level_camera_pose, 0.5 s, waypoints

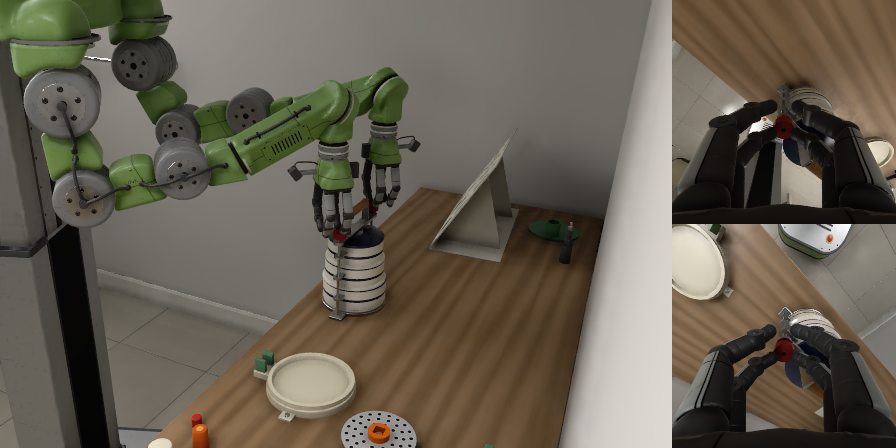R 6 504 1168, 1 100 0, -33 0 95, 15, tips 18 -16 147, 18 15 146, -18 16 146, -18 -16 146. L 115 505 1338, 0 100 0, 33 0 -94, 15, tips 19 15 147, 18 -15 147, -18 -16 146, -18 16 147. Base. Camera 724, 1 39 92, 100 -3 0
R501626542501600500467500595015t500500500i500500500m500500500r500500500 L529626585500600500533500406015t500500500i500500500m500500500r500500500 B500500500

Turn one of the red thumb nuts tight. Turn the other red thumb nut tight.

R501626543500600500491500600015r500501501 L529627584500600500508500400015t500500499i500499500r500499500 B501500500
